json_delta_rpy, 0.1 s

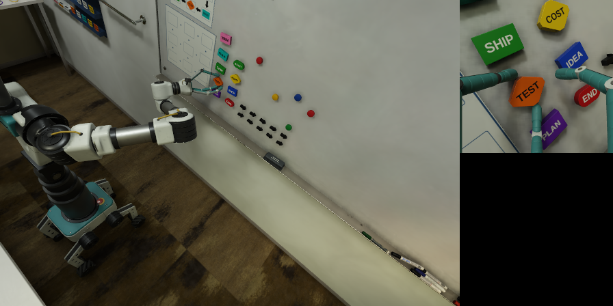R 784 -282 1077, 86 -51 3, -25 -47 -84, 61, tips 0 -37 200, 32 19 200, -31 19 200. Base. Camera -44 -821 1819, 56 24 -79, 60 -78 19

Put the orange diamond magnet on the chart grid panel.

{"arm": {"grip": 0.29, "thumb": {"thumb_x": 0.0, "thumb_y": 1.1, "thumb_z": -0.6}, "index": {"index_x": -1.0, "index_y": -0.6, "index_z": 0.0}, "middle": {"middle_x": 1.4, "middle_y": 0.1, "middle_z": -0.6}}}
